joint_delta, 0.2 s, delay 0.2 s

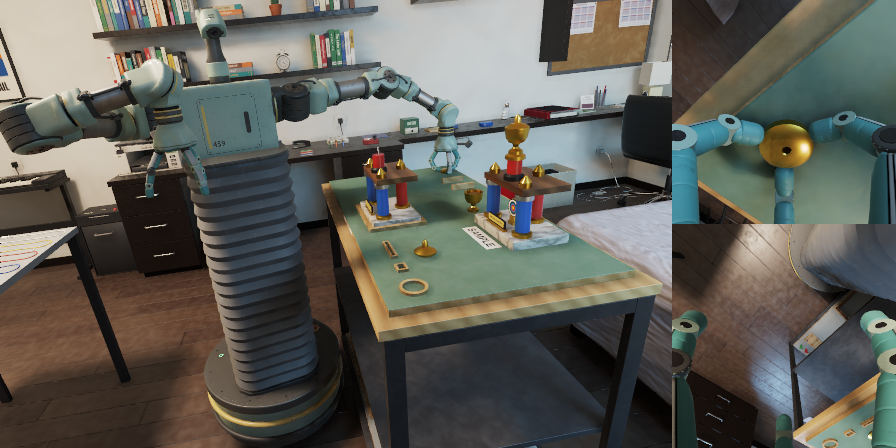R joints 96 38 -74 130 -119 127 139, 354 -147 233, 0 0 -100, 0 100 0, 142, tips 0 -82 147, 71 41 147, -71 41 147. L joints 63 106 -125 48 -54 66 -118, -8 821 19, 0 1 -100, 94 -35 -1, 43, tips 0 32 134, 24 -13 133, -24 -14 133. Torso joints 385. Base. Camera 1349 -89 463, -89 27 -37, 33 94 -10

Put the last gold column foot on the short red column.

R500501500501500500500500 L434532594550462507530483t500496499i493503497m507504496 B500500500
